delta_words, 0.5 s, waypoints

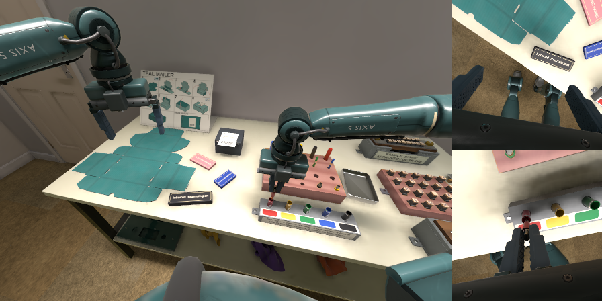R 142 391 304, 0 100 0, 98 0 -21, 9. L -226 233 357, 0 100 0, 98 0 19, 110. Base. Camera 513, 0 64 77, 100 0 0

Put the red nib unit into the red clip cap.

R down 38 tipaway 0 close 9 L right 0 B500500500
